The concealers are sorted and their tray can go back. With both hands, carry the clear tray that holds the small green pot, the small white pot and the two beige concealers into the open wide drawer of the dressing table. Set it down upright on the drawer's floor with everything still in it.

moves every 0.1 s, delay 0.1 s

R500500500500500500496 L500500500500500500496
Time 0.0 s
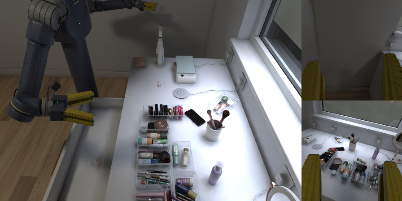C543 R450642393595523523525495403110e350680433 L516663713598511485488478403110e376655694

R505503502501500501500 L502498492500502500500
R513507505503500501490 L506493480501504500490
R522511508504501502500 L511489466501507500500
R527513511506501502490 L514486455500509499486
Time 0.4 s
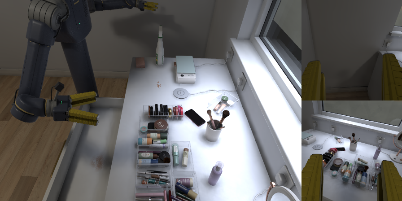C543 R455644394594523524525498403100e353681433 L518660706597511480483479404100e377653695

R530514513507501501500 L515484448499511499500
R530514512508501500494e524513510 L516484447498511499494
R529512512508501500500e525513511 L517484447497510499500
R529511512508502500493e524512511 L517485446496510500493
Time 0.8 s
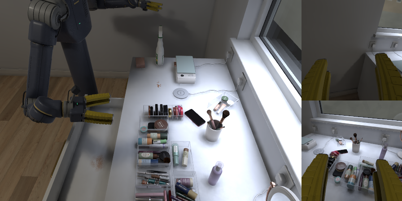C543 R467650400594521525524509403089e362686436 L525654684594509467469477408089e383649699

R529510512507502500500e523511511 L517485446496510500500
R528509513507502500493e523510511 L517486447496509500493
R529508514507502501500e524509511 L518486446495509500500
R529508514507502501494 L518487446495509501494
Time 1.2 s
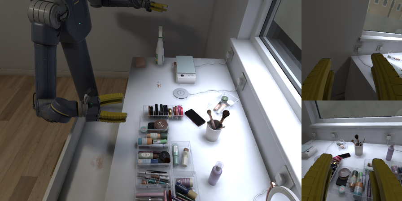C543 R479653405595519525521520404077e372690441 L532648662589506454458472414077e395645704

R530508515506501502500 L518488446496509501500
R531508516506501502493 L518488447496508502493
R530507516505502503500 L518489449496508502500
R528507516504502504500e523504508 L517491454497507503500
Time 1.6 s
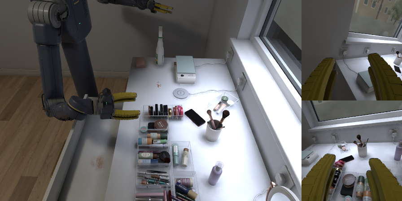C543 R492657411595520525518528406066e381692444 L540643640583505444449466421066e412637707

R526505515503501504493 L515493457498506503493
R523505513503501504500 L513494464499505503500
R520505511502501504500 L511495470499505502500
R518504510502501503500 L510496473499504502500
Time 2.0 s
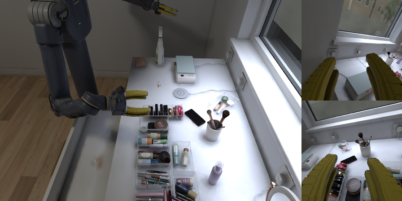C543 R502659417594524524515533407059e389693446 L545640624578506438444462426060e427628708

R518504510502501503494 L510497473499504502494
R518504511502501504500 L509496474500504503500
R518504511501501504500 L508498475500503503500
R518504510501501504500e516499502 L509497476500503503500e527486494
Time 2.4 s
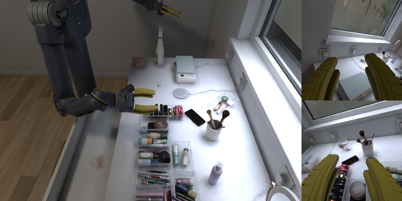C543 R510661421593528523512536408054e395693447 L549639613575508434442459429054e439621707

R518504510501501504493e517499502 L509498475500503503493e526491492
R520505512501501505500e518498501 L510499473501504503500e528489491
R522506514501501506500e519497500 L510499470501504503500e530487489
R523506514501501506500e521496500 L511499469501504504500e531486488
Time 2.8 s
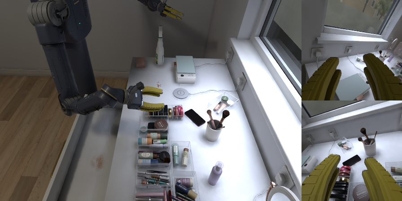C543 R518663426591534523508538408048e402692447 L553639602571511430440457432048e451617703

R526506515501501507493e523495500 L511500467502503504493e533485485
R531508518501502509500e523492492 L513501462503504505500e538484481
R536509522500503510492e522486481 L515503456503504506492
R540511524499503511500e524481474 L516505451504504507500
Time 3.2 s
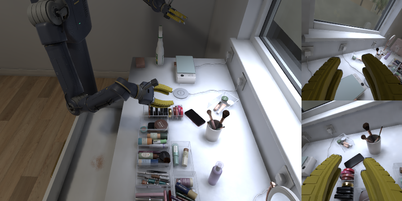C543 R531666434587545521501540408036e412689444 L559639586566518427440455434036e466612695

R543512526499504512500e529476471 L515507448505504508500
R542513525499505511500e529467461 L515510451505503508500
R539512524499505510500e528457451 L513511456505502507500
R535513521499505509500e530449450 L510513459506502507500
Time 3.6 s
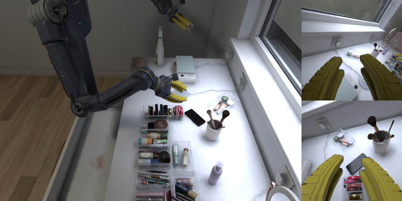C543 R548671444580558514489538408036e424676429 L565643566560529425441453434036e485602680

R534513519499505508500e535445457 L510514461506501506500
R532513518499505507500e538445468 L509515462506501506500
R530513517498506507500e541446479 L507517464506500506500
R529514516498507506500e543448488 L507518465506499506500
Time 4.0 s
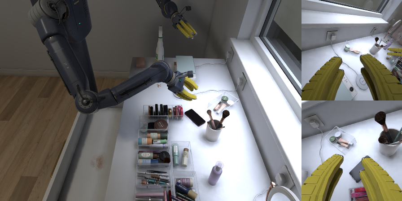C543 R562677452574567506477533409036e440654416 L569649550556540427444453431036e497594664

R529513515498507505500e544452498 L506520466505499505500
R529514514498508504500e544453506 L505522466505498505500
R528514514497509504500e545455514 L504524467506498505500
R528514514496510503500e545459522 L504525467506497505500
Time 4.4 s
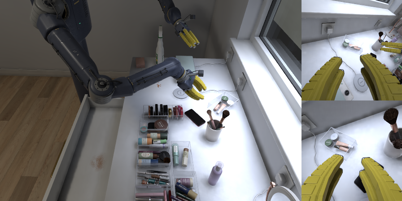C543 R574683458570571495465528411036e458635418 L571658536554549432449455427036e506592647

R528515513496511501500e545461530 L503529466506496505500
R528517512495512500500e544465537 L502533466506496505500
R527516510494513499500e541471545 L501535466506495504500
R525516510494514498500e537480551 L500535468506494503500
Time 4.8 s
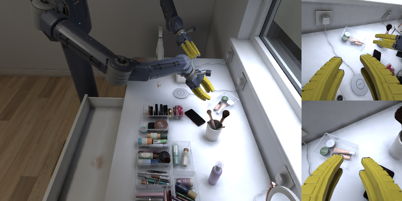C543 R586690463568570478450522416036e476621433 L572671522554558439456458421036e511593627

R519514508495512497500e528489547 L499531474505494503500
R513511506496510497500e519495538 L499524480504495502500
R507506503497506498500e511498523 L499514489
hold
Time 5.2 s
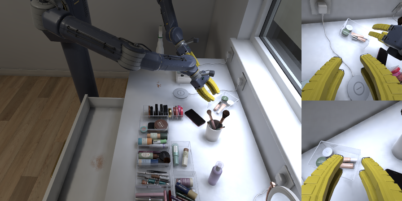C543 R592694465567565465440520423036e485618448 L572681513556563446462461416036e513598613

R500501501
hold
hold
hold
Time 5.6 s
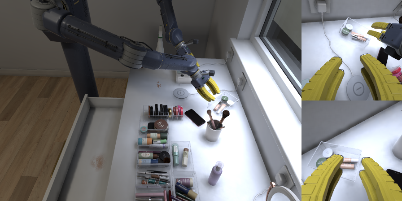C543 R593694465567565464439520423036e485618449 L572682513556563446462461416036e513598613

R502507496e501501504
R505515492e503503509
R508522489e504506515
R509524489e503512518
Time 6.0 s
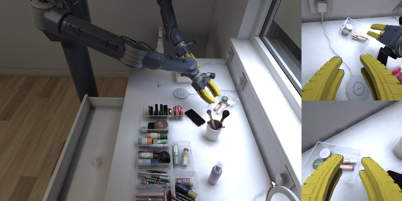C543 R594699463567565464439520423036e486619453 L572682513556563446462461416036e513598613

R508525490
R506524492
R504519494
R503513496
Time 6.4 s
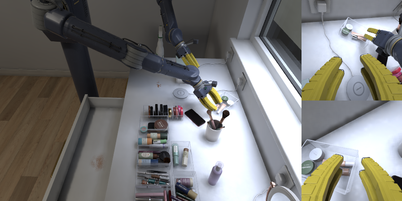C543 R597709459567565464439520423036e486627460 L572682513556563446462461416036e513598613

R501507498
hold
hold
R500499500500500500464
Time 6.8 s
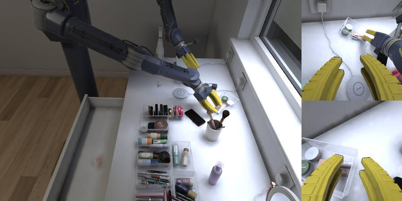C543 R598710459567565464439520423036e486629461 L572682513556563446462461416036e513598613

hold
hold
hold
hold
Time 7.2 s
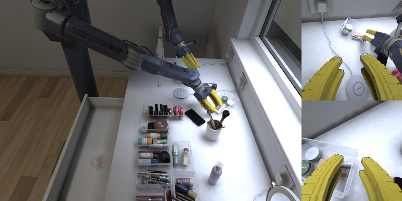C543 R598710458567565464439520423030e486629461 L572682513556563446462461416036e513598613

hold
hold
hold
hold
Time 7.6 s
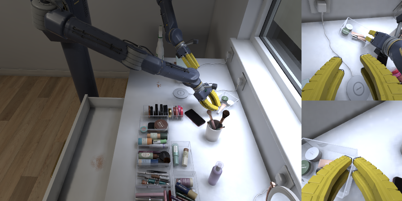C543 R597710459567565464439520423001e486629461 L572682513556563446462461416036e513598613

hold
hold
R499501499500498500500
R498501499500495500500
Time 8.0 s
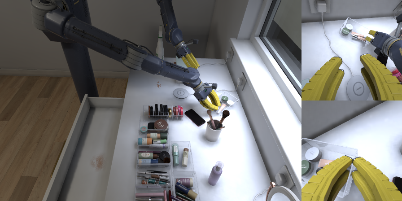C543 R597710459567565464440519423000e486628460 L572682513556563446462461416036e513598613

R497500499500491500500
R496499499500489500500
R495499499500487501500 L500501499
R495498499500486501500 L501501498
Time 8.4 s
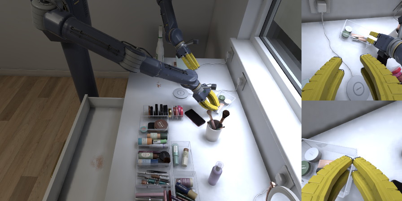C543 R596710458571565474451518415000e483627452 L572682513556563446462461416036e513598613

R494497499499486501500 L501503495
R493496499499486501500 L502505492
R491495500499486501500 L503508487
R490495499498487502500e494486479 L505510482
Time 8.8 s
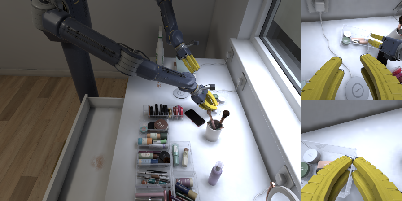C543 R593709458574566486469516406008e480624442 L573684510556563446462461416036e513600609

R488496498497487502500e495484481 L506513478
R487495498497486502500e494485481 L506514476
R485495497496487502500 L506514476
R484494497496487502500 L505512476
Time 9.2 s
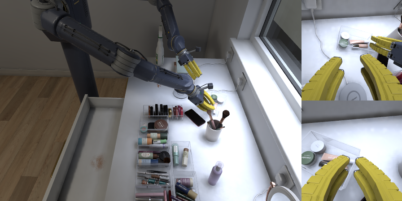C543 R588707457574567497486510402011e478618434 L575689500556563446462461416036e512605598

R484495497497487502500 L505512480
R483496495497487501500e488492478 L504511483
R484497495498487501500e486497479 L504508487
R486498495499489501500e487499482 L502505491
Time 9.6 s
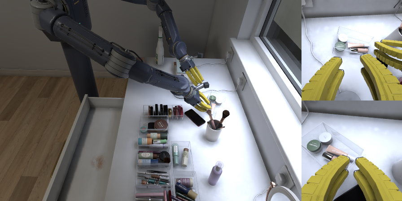C543 R581705456572569507504506400010e473614425 L577694493556563446462461416036e510609588

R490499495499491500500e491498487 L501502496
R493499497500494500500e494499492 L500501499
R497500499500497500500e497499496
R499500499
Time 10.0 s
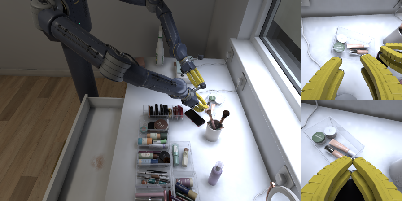C543 R578704454571569513513505401000e470614421 L577694492556563446462461416036e510609587

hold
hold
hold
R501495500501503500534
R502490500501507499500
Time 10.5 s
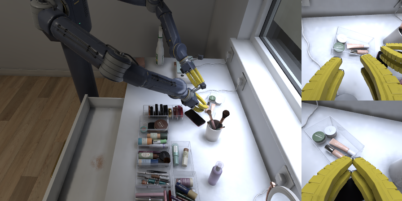C543 R578704454571569512512505401000e470614421 L577694492556563446462461416036e510609587

R503488500502509499500
R504491500502510499500
R505494500502510499500
R505496500502510499500
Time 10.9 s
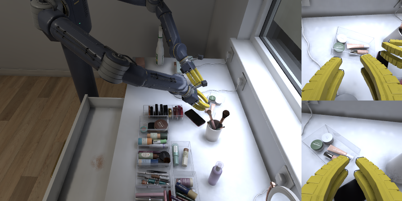C543 R579700454573568504499508400025e469616420 L577694492556563446462461416036e510609587

R505496499502510499500
R505497499502510499500
R505498499502510499500e505503508
R506499499502511499500
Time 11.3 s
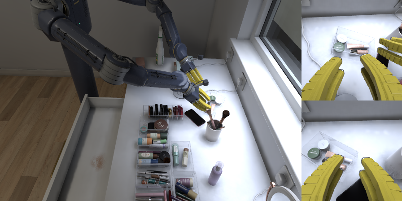C543 R581699454574567496485511402035e470618422 L577694492556563446462461416036e510609587

R507498499502511499500
R506500500502510500500
R507501500502510499500
R507503499501510499500
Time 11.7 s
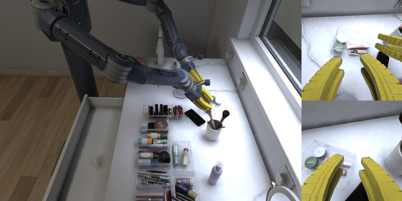C543 R584698453574566487470514406035e472619426 L577694492556563446462461416036e510609587

R508506499501510499500
R510509498502509499500
R510518498501506500500
R509524497
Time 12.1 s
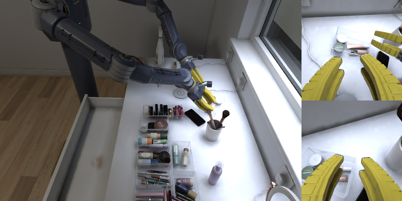C543 R588703452572566480459517410035e475624433 L577694492556563446462461416036e510609587

R506524498
R504519498
R501511499
R500504500
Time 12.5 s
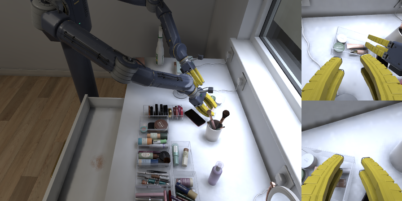C543 R590711452572566479459516410035e476630439 L577694492556563446462461416036e510609587

hold
R500500501500500500465
hold
R500500500
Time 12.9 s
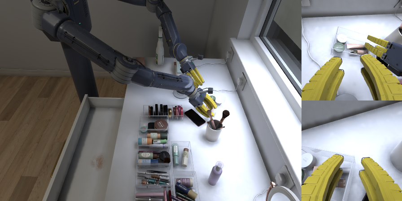C543 R590711452572566479459516410032e476630439 L577694492556563446462461416036e510609587

hold
hold
hold
hold
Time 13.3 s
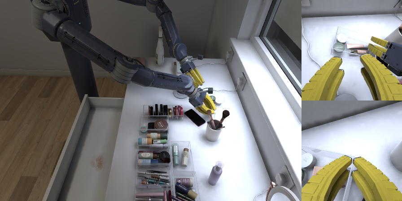C543 R590710452572566479459516410001e476630439 L577694492556563446462461416036e510609587

hold
R501500500
R504500502500498500500
R507500505500495500500e503497504
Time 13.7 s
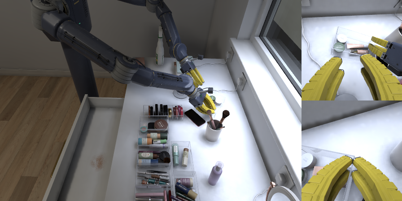C543 R590710452572566479459516410000e476630439 L577694492556563446462461416036e510609587

R508499507500491500500e503496502
R507499506500489500500e501496499
R505498504500488500500
R504497502499487500500
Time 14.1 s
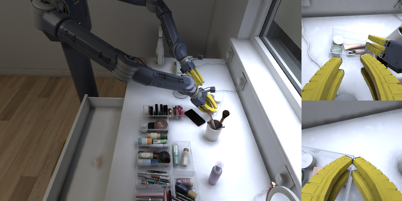C543 R593710455574567489473515405000e477629440 L577694492556563446462461416036e510609587

R504497502498486501500 L502500501501499500500
R505496502498486501500 L503500503501498500500
R505495502498487501500 L503500504501498500500
R505494501497487501500 L503501504501498500500
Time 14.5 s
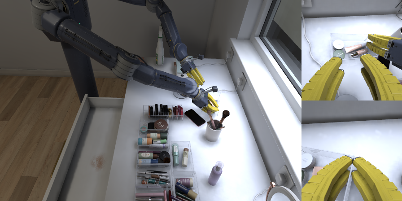C543 R595709455574567502491512401000e479625440 L578694493557563448464462415036e510609587

R503495501497488501500e506488505 L503500503502498500500
R503495501497489500500e503494502 L503500503502497500500
R499496502498490500500e498500495 L503499503
R494495502498490500500e493502488 L503500503501498500500
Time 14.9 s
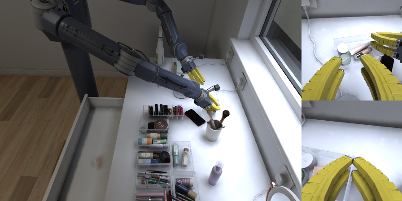C543 R596707456573568510507507401000e480622441 L579694494559564451467464413036e510608585

R489496502499491500500 L503500503501498500500e500504502
R486498501499493500500 Le500507503
R488499502500495500500
R493499501
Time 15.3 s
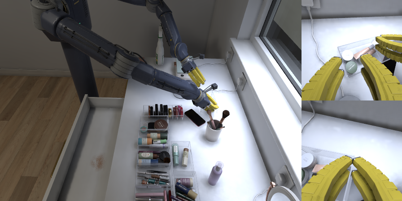C543 R592706456571568516517506402000e477621435 L580694495560565453468465412036e510609586

hold
hold
R499500500
hold
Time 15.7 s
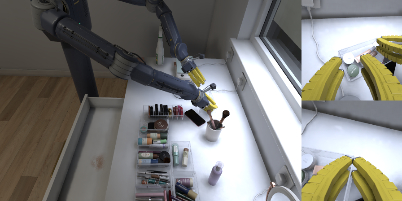C543 R591706456571568517518506402000e477621434 L580694495560565452468465412036e510609586

hold
L503507499500498500500
L505515498500495500500
L506521497499493500500
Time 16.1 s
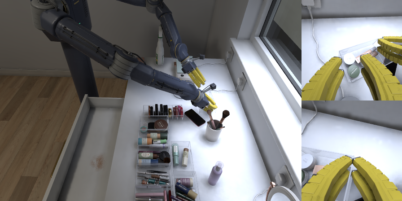C543 R591706456571568517518506402000e477621434 L581697495561565454471464411036e509612584

L506521498499492499500
L506523499499493499500
L504523498
L504519500
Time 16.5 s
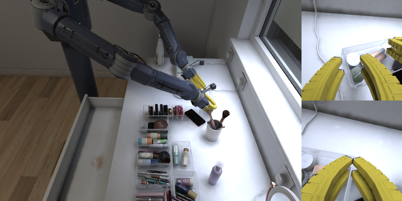C543 R591706456571568517518506402000e477621434 L584707494565564459479463409036e505622578

L502513500
L501507500
hold
hold
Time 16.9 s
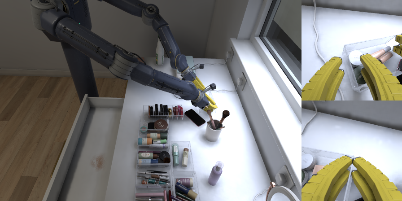C543 R591706456571568517518506402000e477621434 L584710494565564459479463409036e503625576

L500500500500500500464
hold
hold
hold
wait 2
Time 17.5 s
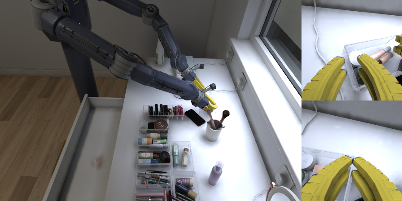C543 R591706456571568517518506402000e477621434 L584710494565564459479463409012e503625576

hold
hold
L500499500
R499498500502500501500 L500496500502500500500
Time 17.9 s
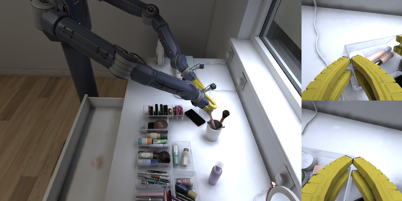C543 R591706456571568517518506402000e477621434 L584710494565564459479464409001e503625576

R498496500504500501500 L499491500504500500500e502493500
R496493499506500500500 L497485499505500500500e504489503
R495492500507500500500 L496482500506500500500e506484503
R494492501507499500500 L495482501506501500500
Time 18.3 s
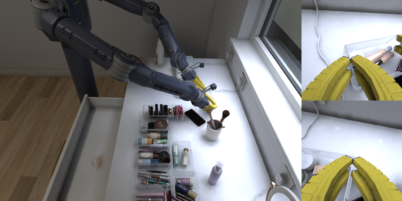C543 R590704456571567521517513402000e474622431 L583705494565567464479470407001e505621577

R494494502506499500500 L495487502505501501500
L497492501503500500500
hold
R499500501501500500500
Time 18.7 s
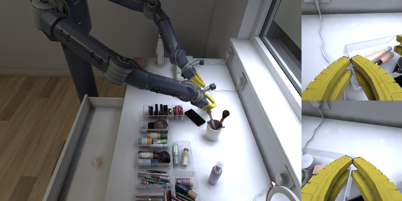C543 R589702456571566525518518403000e472623428 L582702494565569468479475405001e506616577

hold
hold
R494493501500499500500 L493493500
R487485502 L485485501499500500500
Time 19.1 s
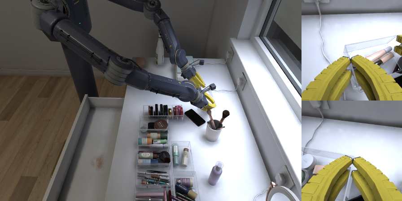C543 R588702456571566525518518403000e472622427 L581701494565569468479475405001e506615578

R480478502500498500500 L478478501499499500500
R474477502500497501500e487470474 L473477501499498501500
R468474501e476480466 L467475500500498501500
R461472500501498500500e467488461 L461473500
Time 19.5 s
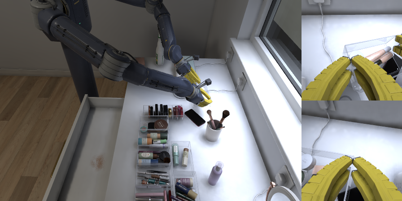C543 R579693457570567526520518404000e467610416 L570692494566569469482475405001e509608584

R455474499501498500500e461492460 L455475499500499500500
R449478498501498500500e457495461 L450479497
R446484496e455499464 L447485496
R444489496e454501467 L446489496
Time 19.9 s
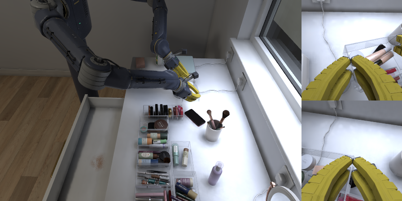C543 R559683456570566527521517404000e450609400 L550682494567568470483475405001e511601587

R444493495e454502471 L446494495500501501500
R444496494501500500500e454503474 L445496494500502501500
R444497494501501500500e453502477 L445498493
R443499493e453501479 L445499493500501500500
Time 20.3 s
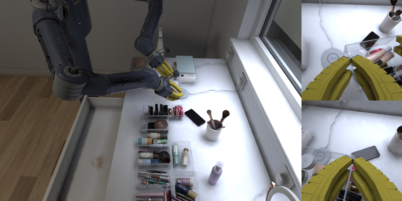C543 R536681454570566526520518404000e431610390 L528680492566569469482475405001e510600583

R443500493e453499482 L444501493500501500500
R445502493501500500500e455498484 L445502493
R454502495 L453503494500501500500
R463503496 L462503495
